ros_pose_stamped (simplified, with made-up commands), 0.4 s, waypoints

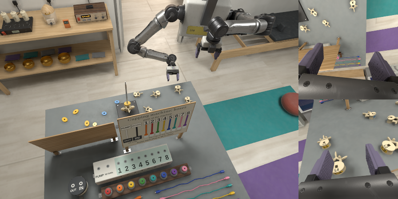R 325 -163 106, 95 13 -28, 13 -99 0, 67. L 515 -56 560, 0 0 -100, 0 100 0, 94. Base. Camera 1289 -362 1258, -54 1 -84, -6 100 5
right_pose: {position: {x: 0.3247, y: -0.1628, z: 0.1064}, orientation: {x: -0.798, y: -0.053, z: -0.599, w: 0.039}}
right_gripper: {position: 0.0670}
left_pose: {position: {x: 0.5149, y: -0.0564, z: 0.5595}, orientation: {x: 0.001, y: -1.000, z: 0.000, w: 0.000}}
left_gripper: {position: 0.0940}
base: {forward: 0.0000, left: 0.0000, turn_left: 0.000}

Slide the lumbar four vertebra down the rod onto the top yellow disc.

right_pose: {position: {x: 0.3098, y: -0.1217, z: 0.0693}, orientation: {x: -0.781, y: -0.117, z: -0.607, w: 0.093}}
left_pose: {position: {x: 0.5149, y: -0.0563, z: 0.5598}, orientation: {x: 0.001, y: -1.000, z: 0.000, w: 0.000}}
base: {forward: 0.0001, left: 0.0001, turn_left: 0.000}
